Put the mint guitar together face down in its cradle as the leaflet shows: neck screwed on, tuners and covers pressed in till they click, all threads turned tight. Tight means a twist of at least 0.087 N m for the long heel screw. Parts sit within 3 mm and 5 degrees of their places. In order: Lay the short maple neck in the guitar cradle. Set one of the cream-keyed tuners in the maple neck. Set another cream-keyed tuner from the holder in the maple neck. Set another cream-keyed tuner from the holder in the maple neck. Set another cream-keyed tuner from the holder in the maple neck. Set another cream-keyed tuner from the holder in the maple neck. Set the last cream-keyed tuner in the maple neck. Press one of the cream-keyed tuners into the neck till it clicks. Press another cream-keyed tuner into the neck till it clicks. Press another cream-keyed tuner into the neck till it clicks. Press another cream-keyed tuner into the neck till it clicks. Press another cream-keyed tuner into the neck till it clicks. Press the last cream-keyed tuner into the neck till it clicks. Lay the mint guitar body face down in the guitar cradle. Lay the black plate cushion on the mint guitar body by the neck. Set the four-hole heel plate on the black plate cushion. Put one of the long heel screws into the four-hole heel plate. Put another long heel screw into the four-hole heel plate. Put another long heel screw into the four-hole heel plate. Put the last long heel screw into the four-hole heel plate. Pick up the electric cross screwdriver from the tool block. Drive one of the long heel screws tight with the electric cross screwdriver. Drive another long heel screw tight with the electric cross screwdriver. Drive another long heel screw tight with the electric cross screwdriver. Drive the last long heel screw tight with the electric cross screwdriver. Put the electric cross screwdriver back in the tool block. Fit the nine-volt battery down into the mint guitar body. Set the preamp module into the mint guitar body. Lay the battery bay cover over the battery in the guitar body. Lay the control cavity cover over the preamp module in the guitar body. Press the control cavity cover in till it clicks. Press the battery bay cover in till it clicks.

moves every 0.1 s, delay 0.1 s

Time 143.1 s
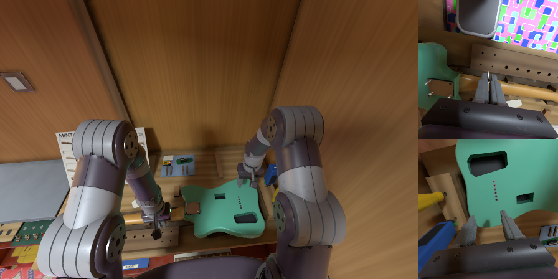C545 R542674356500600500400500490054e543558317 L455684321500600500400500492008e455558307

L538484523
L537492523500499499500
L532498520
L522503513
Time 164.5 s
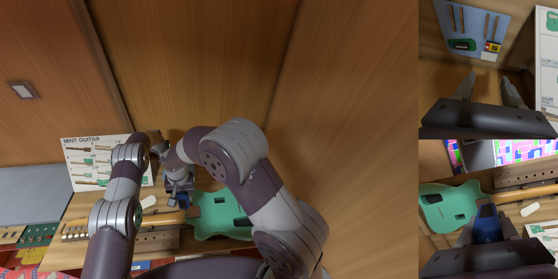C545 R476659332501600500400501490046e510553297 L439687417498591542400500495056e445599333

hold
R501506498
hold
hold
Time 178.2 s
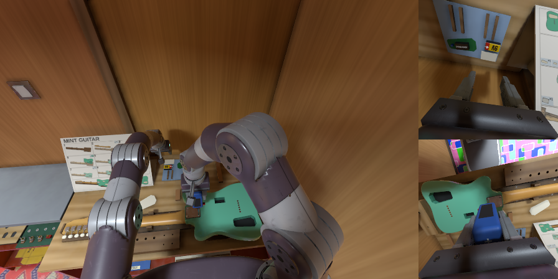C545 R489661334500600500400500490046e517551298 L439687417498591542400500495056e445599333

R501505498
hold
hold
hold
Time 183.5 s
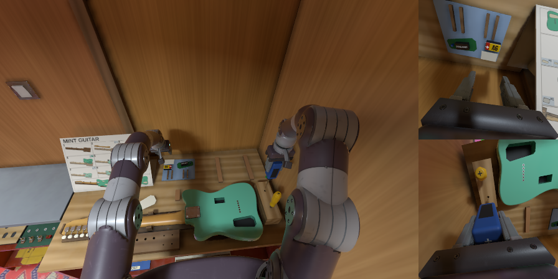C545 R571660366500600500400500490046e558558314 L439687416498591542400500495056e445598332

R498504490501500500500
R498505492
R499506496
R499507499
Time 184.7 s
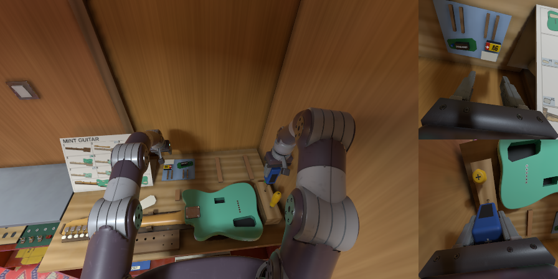C545 R570667364500600501400500490046e558560316 L439687416498591542400500495056e445599332

hold
hold
R499498498
hold
hold
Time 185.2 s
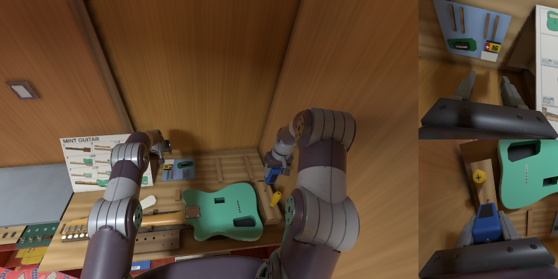C545 R570667364500600501400500490046e558560316 L439687416498591542400500495056e445598332

R499497498
hold
R499503498
R499513498
R499519499499500501500e503511514 Le500504501
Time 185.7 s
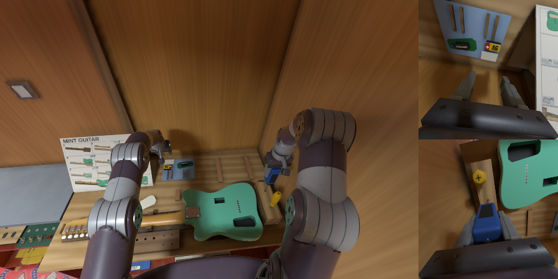C545 R570667364500600501400500490046e558560316 L439687416498591542400500495056e445598332

R499521499
R498518498
R498513498
R498506498
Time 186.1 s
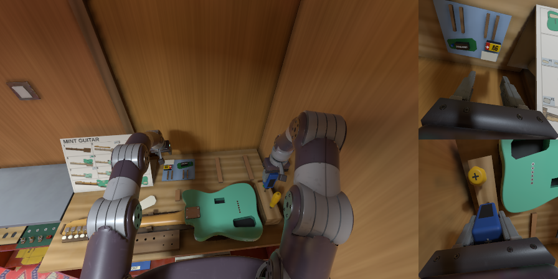C545 R570677364500600501400500490046e559565320 L439687416498591542400500495056e445599331

R498502498
hold
hold
hold
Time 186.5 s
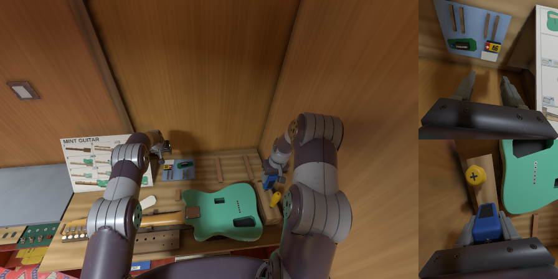C545 R570679364500600501400500490046e560567322 L439687416498591542400500495056e445599332

R498499498500500501520
hold
R499498498
hold
hold
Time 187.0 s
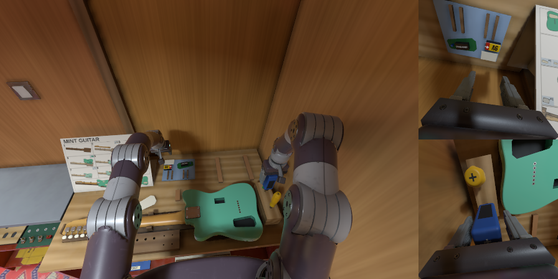C545 R570679364500600501400500490066e560567322 L439687416498591542400500495056e445599332

hold
R499492499
R499480499
R500468499
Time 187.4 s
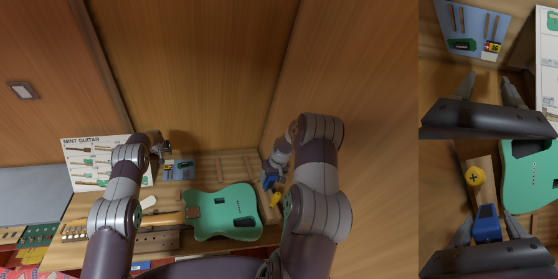C545 R570678364499600501400499490066e560566321 L439687416498591542400500495056e445599332

R500460498
R500456496
R500455493
R501456489
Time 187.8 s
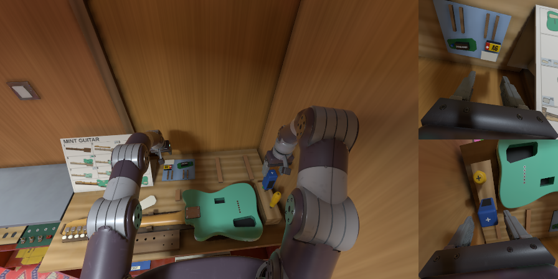C545 R570662364499600501400499490066e558557314 L439687416498591542400500495056e445599332

R501459485
R501464484
R501472487
R501481491
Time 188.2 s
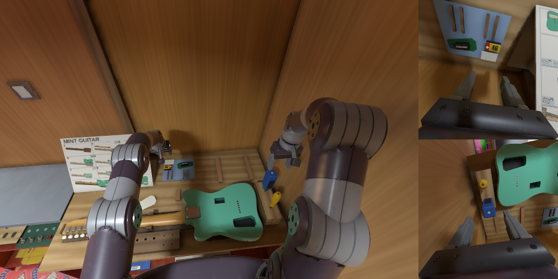C545 R570645359499600502400499490066e556547303 L439687417498591542400500495056e445599332

hold
R500498498
hold
hold
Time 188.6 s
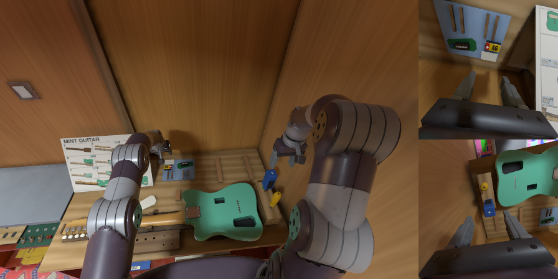C545 R571641357499600501400499490066e555545300 L439687417498591542400500495056e445599332

hold
hold
R500500500
hold
hold
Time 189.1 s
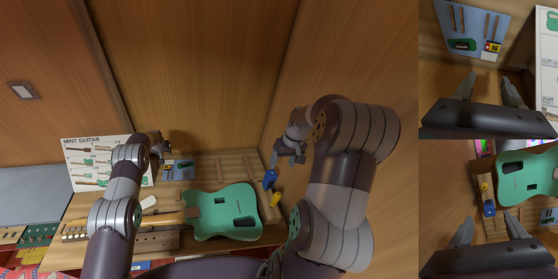C545 R571641357499600501400499490066e555546300 L439687417498591542400500495056e445599332

hold
hold
R498499498 L498499499 B500499500
R496499498 L496499499 B500497500
R494499498 L494499498 B500494500
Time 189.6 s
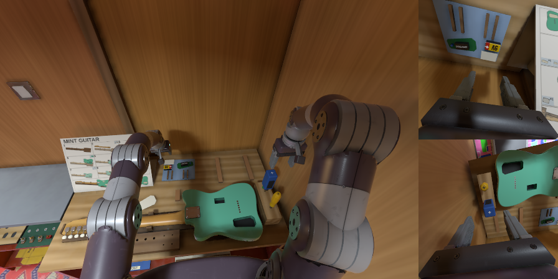C545 R570641357499600501400499490066e555545300 L439687417498591542400500495056e445599332

R492499499 L492499498 B500492500
R491499498 L490498498 B500490500
R489500498 L489498498 B499488500
R486500498 L487499498 B499486500
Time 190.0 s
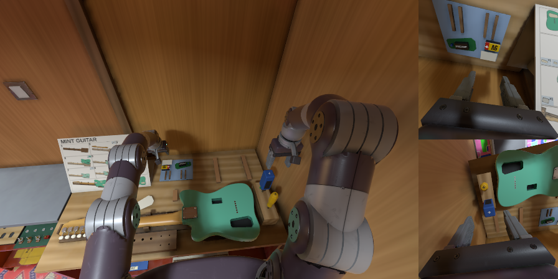C545 R567641356499600501400499490066e553545299 L435687416498591542400500495056e442599332

R486499497500500500500 L486499497 B500485501
R486499497 L485499498 B500485501
R484499498 L485499498 B500485500
R484499498 L485499498 B500485500
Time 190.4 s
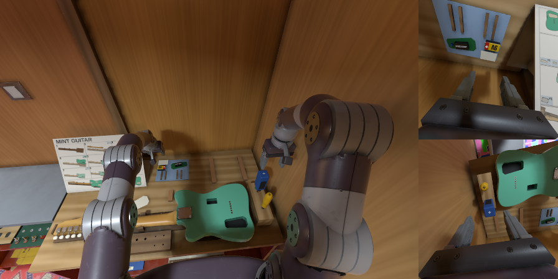C545 R560641356500600501400500490066e550544299 L428687416498591542400500495056e438600331

R485499498 L485498497 B500485500
R486499498 L486499498 B499486500
R487499497 L487499498 B499487500
R488499497 L488499497 B500488500
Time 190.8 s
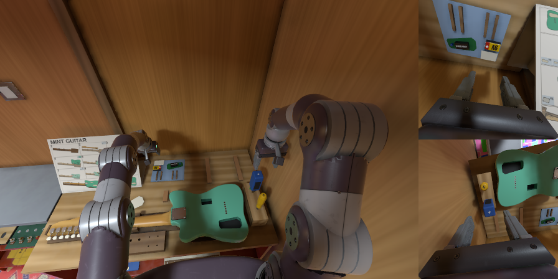C545 R554641355500600501400500490066e548544298 L422687416498591542400500495056e435601331

R490499498 L491499498 B500490500
R492500499 L493500499 B500493500
R494499499 L494500498 B500495501
L496499498 B500497500
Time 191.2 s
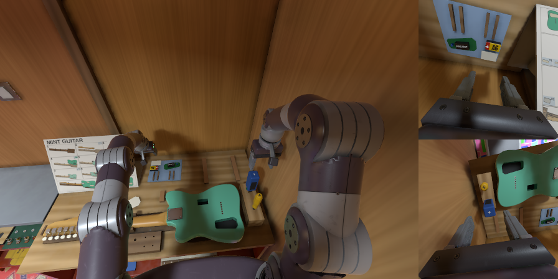C545 R550641355500600501400500490066e546544298 L418687415498591542400500495056e433602331

hold
hold
hold
hold
R500503499e500505502 L500503499e500506500
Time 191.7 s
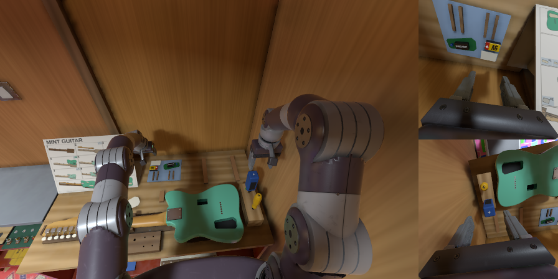C545 R550641355499600501400500490066e547544298 L418687415498591542400500495056e433602331

R500511499e500512501 L500510499e500514500
R500519499e500520502 L500518498e500521500
R500523499e500523503 L500523499e500525501
R500526499e500524504 L500526499e500527501
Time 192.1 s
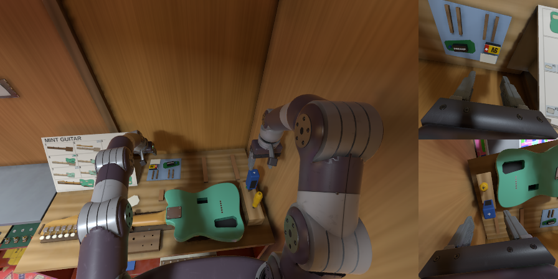C545 R550641355499600501400500490066e547544298 L418688415498591542400500495056e433602331

R500523499e500522502 L501523499e500525501
R501520498e500521501 L501519499e500523500
R501518498e500520501 L500517499e500521500
R500515499e500520500 L500515498e500519500
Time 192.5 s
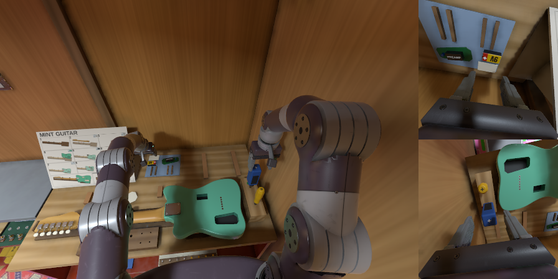C545 R550643355500600501400500490066e547544298 L418689415498591542400500495056e433603331

R500508499e500515498 L500509498e500513499
hold
R500499499
hold
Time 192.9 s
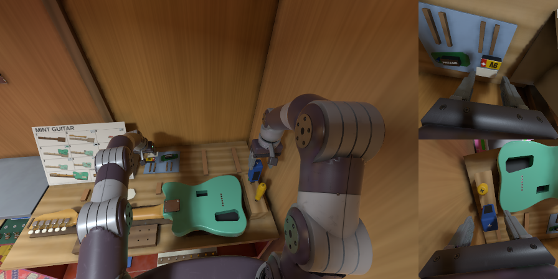C545 R550640355499600501400500490066e547543297 L418687415498591542400500495056e433602331

hold
L500507498500501500500
L500515496
L500518496
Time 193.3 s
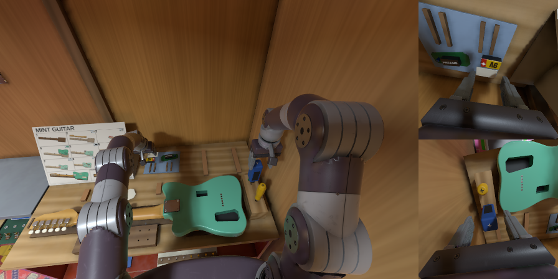C545 R550641355499600501400500490066e547544298 L418689415498591542400500495056e433603331

L500516498
L500509499
L500503499
hold
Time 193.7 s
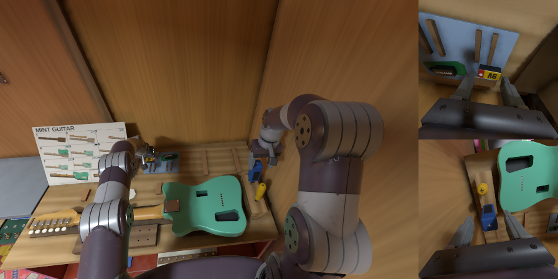C545 R550641355499600501400500490066e547544298 L418695414498591542400500495056e433608331

hold
hold
hold
L501499499
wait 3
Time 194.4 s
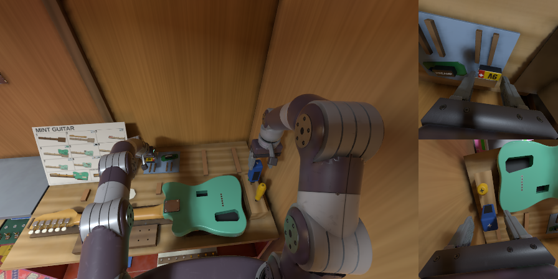C545 R550641355499600501400500490066e547544298 L418695415498591542400500495056e433608331

L500498498500500500480
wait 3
L501499499
hold
L502491498
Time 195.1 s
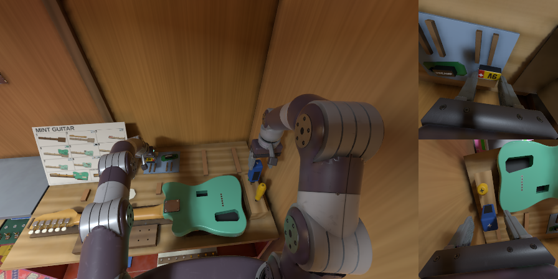C545 R550641355499600501400500490066e547544298 L418695414498591542400500495045e433608331

L504477496499500500500
L510465491496500500500
L520459484492500499500
L529461478490500499500
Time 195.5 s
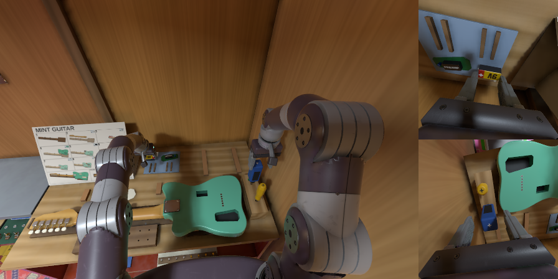C545 R550641355500600501400500490066e547544298 L420687413498592540400500495045e435599330

L537470473492500500500
L542481469495499500500
L545491466
L546497466
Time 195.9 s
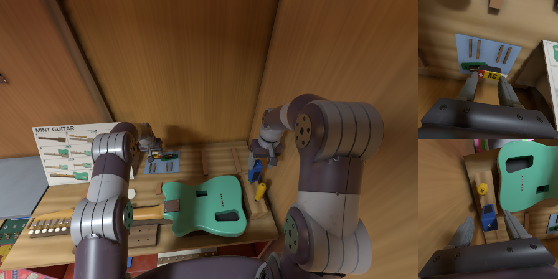C545 R550641355500600501400500490066e547544298 L435675402498595531400500495045e443582326

L545499466
L546499466
L546498466499499500500
L545498466
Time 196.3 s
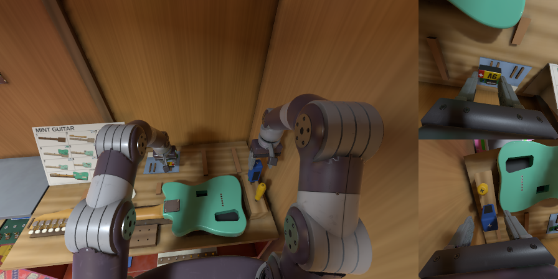C545 R550641355499600501400500490066e547544298 L452674390498595531400500494045e453571320

L545499466
L545499466
L545499466500499499500
L542499468503499500500
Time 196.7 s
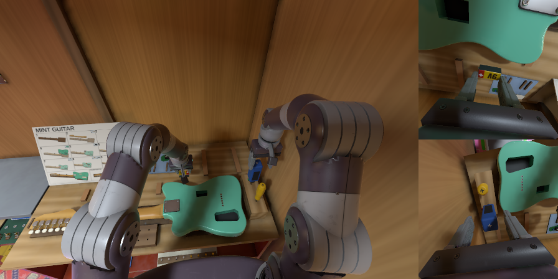C545 R550641355499600501400500490066e546544298 L473673375497595530400499493045e465565313

L538499471508500501500
L530501477509500500500
L519505484507500499500
R499499499 L509506491504500500500
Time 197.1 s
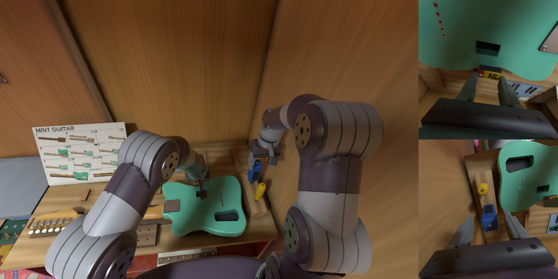C545 R550641355499600501400499490066e546544298 L488673364496593538400499493045e473564302

hold
hold
hold
hold
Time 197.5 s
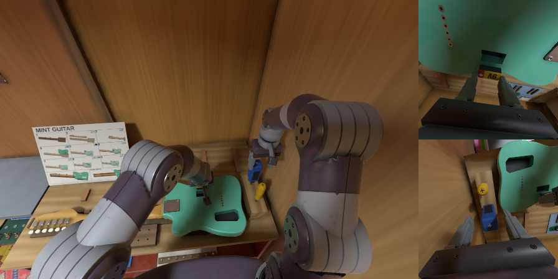C545 R550641356499600501400499490066e546544298 L492675361496591542400499492045e475566300

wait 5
L499499499
hold
hold
L499502491500500499500
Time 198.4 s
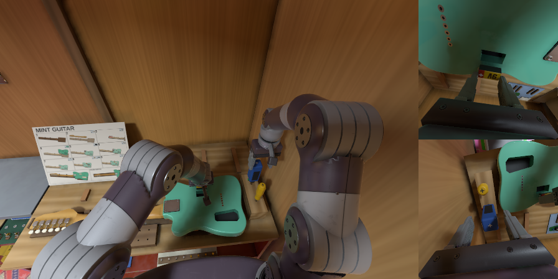C545 R550641355499600501400499490066e546544298 L492675361496591542400499492045e475566300

L499505484500500498500
L499505484500500498500
L499506488
L499507493499500499500
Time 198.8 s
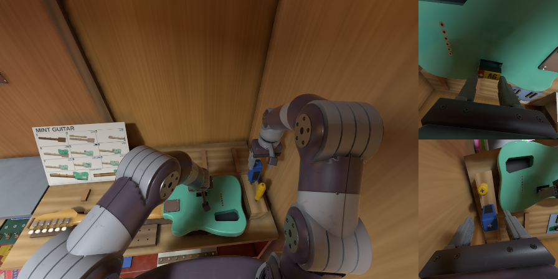C545 R550641356499600501400499490066e547544298 L491677356498591542400502492045e474567297

L500506498
L499506499
L499507499
L499509499
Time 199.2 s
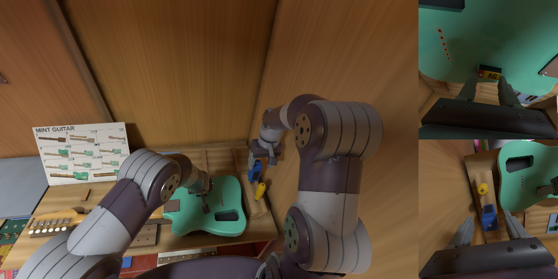C545 R550641356499600501400499490066e546544299 L491679355499591542400502492045e474569297

L499510499
L499507499
L499503499
L499502499
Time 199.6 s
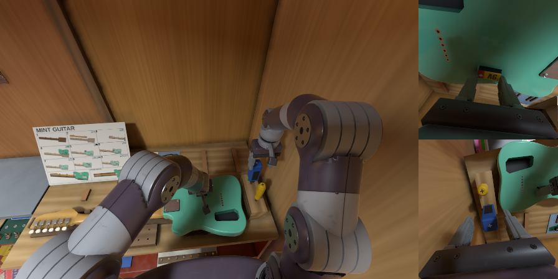C545 R550641356499600501400499490066e547544299 L492680356499591542400502492045e474570297

hold
hold
L499502499500500500510
L499502499500500500509
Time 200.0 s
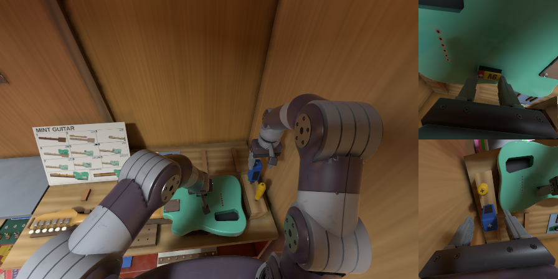C545 R550641356499600501400499490066e546544299 L492680356499591542400502492045e474570297

hold
hold
L499494498
L499486498
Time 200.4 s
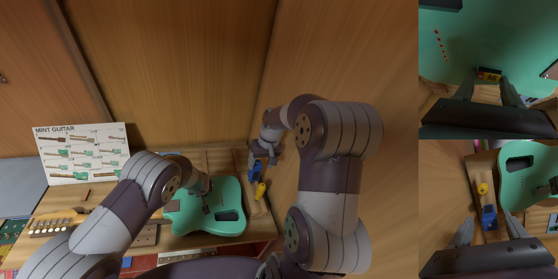C545 R550641355499600501400499490066e546544298 L491681355499591542400502492054e474571296

L500486499
L500492499
hold
hold
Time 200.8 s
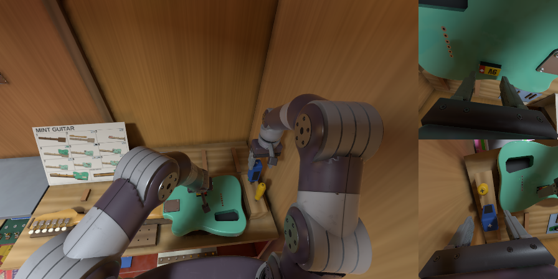C545 R550641356499600501400499490066e546544298 L491676355499591542400502492054e473567296

L499500499
L499500499499494499460
Re500501500 L499500499496483496460e507496511
L498500498494472494460
L498500497493465493482
